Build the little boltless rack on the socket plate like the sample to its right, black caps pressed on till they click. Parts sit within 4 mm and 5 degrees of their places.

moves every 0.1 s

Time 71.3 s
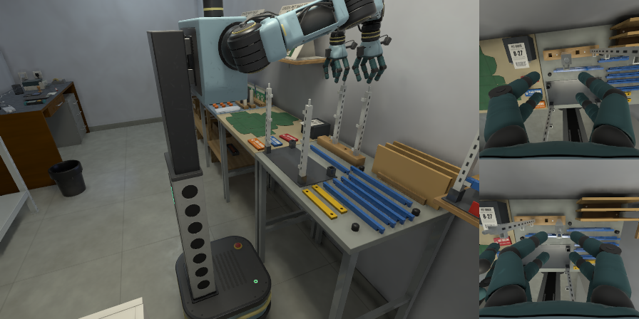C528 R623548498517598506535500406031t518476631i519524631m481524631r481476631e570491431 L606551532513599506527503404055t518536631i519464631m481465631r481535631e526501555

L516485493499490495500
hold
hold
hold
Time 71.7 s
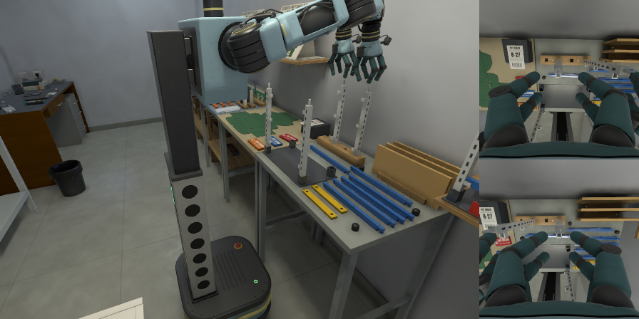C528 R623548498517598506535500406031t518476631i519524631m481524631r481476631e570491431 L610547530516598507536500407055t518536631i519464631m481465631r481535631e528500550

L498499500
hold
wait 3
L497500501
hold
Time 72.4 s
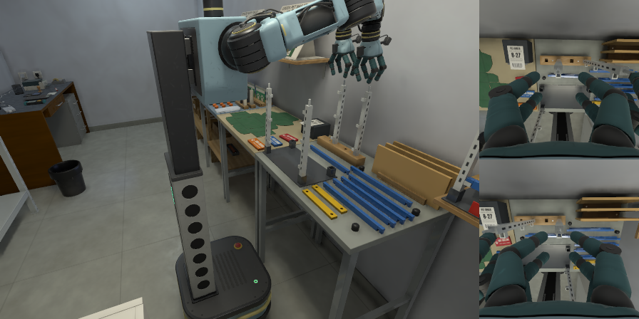C528 R623548498517598506535500406031t518476631i519524631m481524631r481476631e570491431 L610547530517598507536500407055t518536631i519464631m481465631r481535631e528500550

hold
hold
hold
Lt500488500i500512500m500511500r500489500
Lt500497500i500505500m500505500r500495500
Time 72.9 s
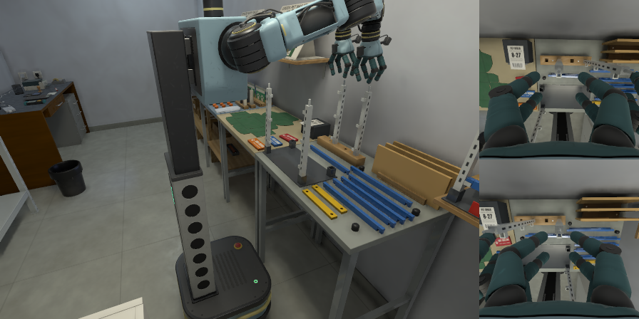C528 R623548498517598506535500406031t518476631i519524631m481524631r481476631e570491431 L610547530517598507536500407052t518534631i519466631m481466631r481534631e528500550

Lt500496500
Lt500495500i500505500m500505500r500495500
Lt500494500
hold
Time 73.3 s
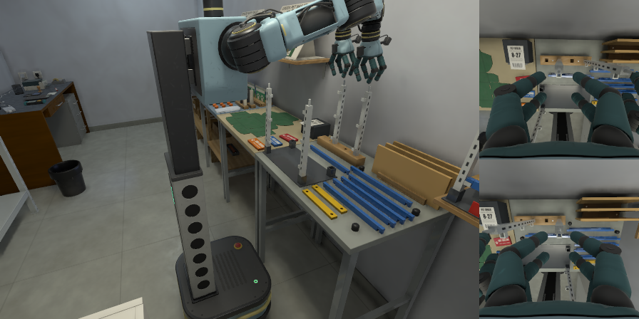C528 R623548498517598506535500406031t518476631i519524631m481524631r481476631e570491431 L610547530517598507536500407037t518526632i519473631m481473631r481527631e528500550

Lt500497499i500503499
Lt500494498i500508498m500508498r500492498
R498504499 L498504500t500499500i500501500m500501500r500499500
R498512499 L498512500t500501500
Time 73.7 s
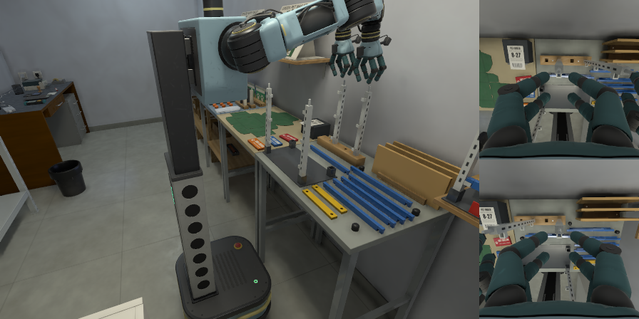C528 R623548498517598506535500406031t518476631i519524631m481524631r481476631e570491431 L610548530517598507536500407028t518522631i519478630m481478630r481522630e528500550

R498521499e502507502 L499522500500501500500t500503501r500502501
R498529499 L499529501
R498530499 L499531501
R498527499 L498527500
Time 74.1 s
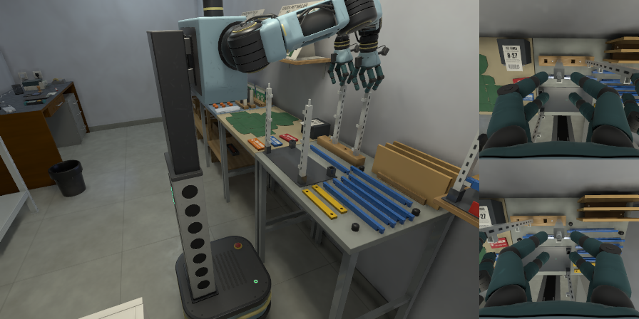C528 R623558498517598506535500406031t518476631i519524631m481524631r481476631e571493431 L611557531516598507535500406032t518524631i519476631m481476631r481524631e528504551

R498521499 L498522500
R498518499 L498517499
R498513499 L498513500
hold
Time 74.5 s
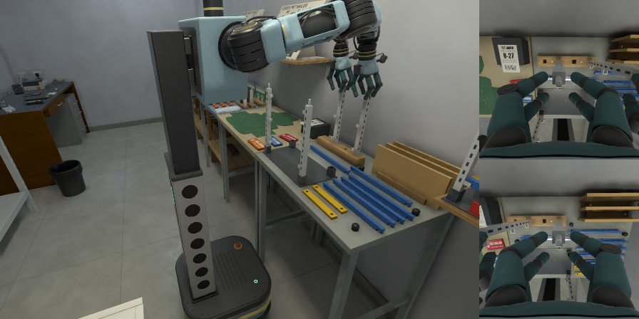C528 R623563498517598506535500406031t518476631i519524631m481524631r481476631e571496431 L611563531516598507535501406032t518524631i519476631m481476631r481524631e528507552

hold
L498500500
hold
hold
Rt500512500i500488500m500489500r500511500 Lt500488500i500512500m500511500r500488500
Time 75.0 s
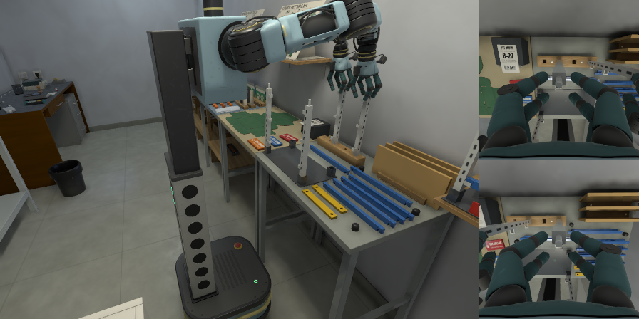C528 R623564498517598506535500406031t518476631i519524631m481524631r481476631e571496431 L611564531516598507535500406031t518524631i519476631m481476631r481524631e528507552

hold
Rt500511500i500488500m500489500r500511500 Lt500488500i500512500m500512500r500488500
Rt500504498i500493498m500493498r500507498 Lt500495498i500508498m500507498r500493498
Rt500517491i500474486m500476487r500524487 Lt500483491i500527485m500524487r500476487
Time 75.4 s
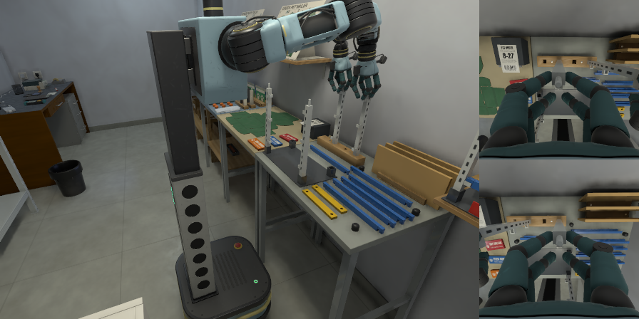C528 R623564498517598506535500406014t518485631i519515632m481512630r481488630e571496431 L610564531517598507535500406014t518514632i519484632m481489630r481511630e528507552

Rt500529482i500458469m500463472r500537472 Lt500472482i500542469m500537473r500463472
R499495500t500533478i500455461m500462467r500538467 L498495500t500471481i500543467m500534473r500466472
R498487500t500534477i500453459m500464468r500536468 L497486499t500469479i500545462m500533471r500467470
R497478500501501500500 L497478499t501468478i500546460m500534469r500466469
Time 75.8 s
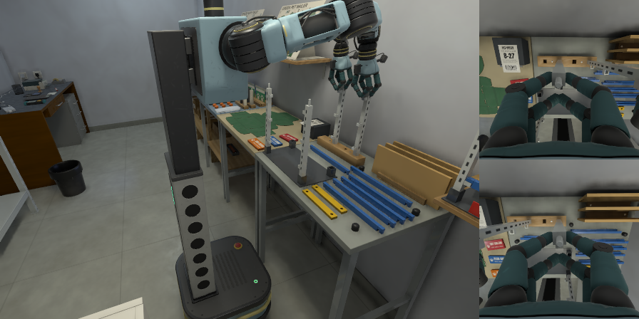C528 R623562498517598506535500406010t518487630i519514631m481505626r481496626e571496431 L611562531516598507535501406011t518513630i519486631m481495627r481504627e528507552

R497472499 L497472499
R497470499 L497470499i500546459
R498471499500500500500 L498471500m500534469
R499475499500501500500 L498475500500499500500
